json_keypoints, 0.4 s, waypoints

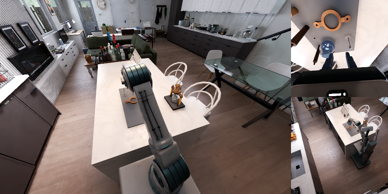R 765 31 179, 48 -5 -87, 9 100 -1, 40. Base. Head -19 42. Camera 3 123 713, 70 -24 -67, -32 -95 0
{"arm": {"points": [707.0, 37.6, 284.1, 762.4, 1.6, 179.6, 767.7, 61.2, 179.0]}, "base": [0.0, 0.0, 0.000], "head": [-0.329, 0.740]}

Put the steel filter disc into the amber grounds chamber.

{"arm": {"points": [760.5, 81.5, 258.3, 816.7, 55.1, 151.8, 813.4, 111.8, 151.2]}}
